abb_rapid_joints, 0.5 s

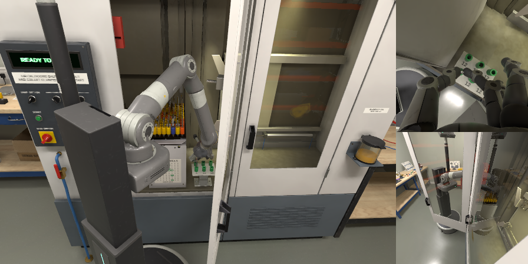R joints -14 65 -20 110 91 52 -89, 572 92 823, 21 46 -86, 94 -33 6, 2, tips 0 -14 175, 30 95 176, 0 12 178, -30 95 176. Torso joints 910. Base. Camera -384 -620 1717, 69 52 -51, 61 -79 3
MoveAbsJ [-14.3,64.6,-20.1,110.3,90.8,52.0,-89.2], vmax, fine, tool0;
g_MoveTo 2.0;
Set_thumb [0.0,-13.7,175.2];
Set_index [30.3,95.1,175.9];
Set_middle [0.0,11.6,177.6];
Set_ring [-30.3,95.1,175.9];
Set_torso [910.3];
Set_base [0.0,0.0,0.0];

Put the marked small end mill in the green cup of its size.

MoveAbsJ [-14.0,66.3,-19.6,109.2,91.9,52.0,-90.0], vmax, fine, tool0;
g_MoveTo 0.0;
Set_thumb [0.0,-1.2,170.4];
Set_index [30.3,95.0,175.9];
Set_middle [0.0,-7.8,168.5];
Set_ring [-30.3,95.0,175.9];
Set_base [0.1,0.0,0.0];
